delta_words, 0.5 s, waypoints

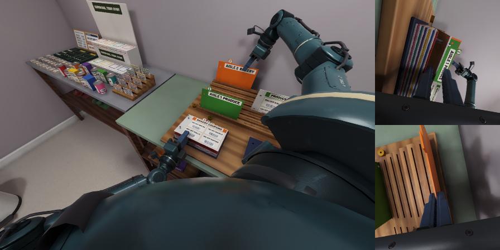R 302 305 662, -30 94 17, 50 0 87, 2. L -5 445 330, 48 0 88, -11 -99 6, 18. Base. Head -35 49. Camera 515, 0 75 66, 100 0 0

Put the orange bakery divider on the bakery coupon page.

R left 24 up 166 near 39 tipaway 12 tipright 7 close 2 L right 18 up 10 near 49 tipaway 5 tipright 1 close 1 B500500500
